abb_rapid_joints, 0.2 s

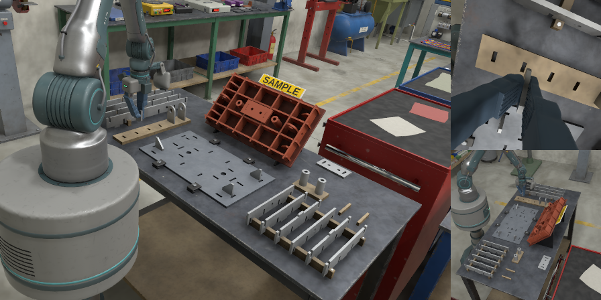R joints -20 33 118 0 29 121, 476 164 81, 1 1 -100, 98 -19 1, 5. Torso joints 255. Base. Camera -545 -656 692, 80 36 -49, 47 -88 12
MoveAbsJ [-20.1,32.5,118.2,0.4,28.6,120.6], vmax, fine, tool0;
g_MoveTo 4.9;
Set_torso [254.8];
Set_base [0.0,0.0,0.0];

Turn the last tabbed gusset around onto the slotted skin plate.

MoveAbsJ [-18.2,29.9,116.8,0.5,33.0,102.6], vmax, fine, tool0;
g_MoveTo 0.0;
Set_base [0.0,0.2,0.0];
